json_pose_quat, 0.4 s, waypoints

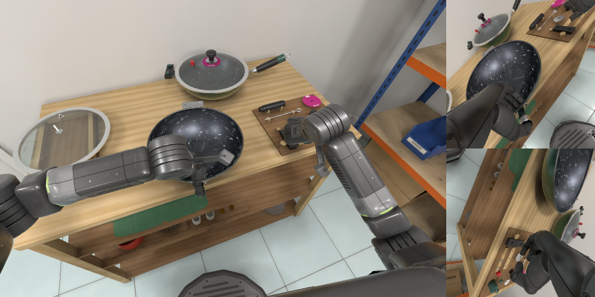R 461 -345 110, 37 -70 -61, 48 71 -51, 6, tips 18 32 106, 18 62 108, 7 44 74, -10 40 66, -21 39 59. L 367 -4 90, -23 -7 -97, -96 17 21, 42, tips 15 -17 124, 21 -76 125, 4 -72 125, -12 -71 122, -27 -71 109. Base. Head -10 52. Camera 65 -14 631, 60 -11 -79, -17 -98 0
{"right": {"position": [0.461, -0.345, 0.110], "rotation": [0.276, 0.166, 0.883, -0.342], "gripper": 0.006, "thumb": [0.018, 0.032, 0.106], "index": [0.018, 0.062, 0.108], "middle": [0.007, 0.044, 0.074], "ring": [-0.010, 0.040, 0.066], "little": [-0.021, 0.039, 0.059]}, "left": {"position": [0.367, -0.004, 0.090], "rotation": [0.109, 0.642, -0.757, -0.049], "gripper": 0.042, "thumb": [0.015, -0.017, 0.124], "index": [0.021, -0.076, 0.125], "middle": [0.004, -0.072, 0.125], "ring": [-0.012, -0.071, 0.122], "little": [-0.027, -0.071, 0.109]}, "base": [0.000, 0.000, 0.000], "head": [-0.174, 0.909]}

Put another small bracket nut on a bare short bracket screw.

{"right": {"position": [0.494, -0.384, 0.097], "rotation": [0.179, 0.309, 0.916, -0.183], "thumb": [0.017, 0.032, 0.106], "middle": [0.006, 0.044, 0.074], "little": [-0.021, 0.039, 0.060]}, "left": {"position": [0.367, -0.004, 0.088], "rotation": [0.111, 0.642, -0.757, -0.050], "gripper": 0.028, "thumb": [0.015, -0.029, 0.123], "index": [0.021, -0.072, 0.125], "middle": [0.004, -0.068, 0.125], "ring": [-0.012, -0.070, 0.122]}}
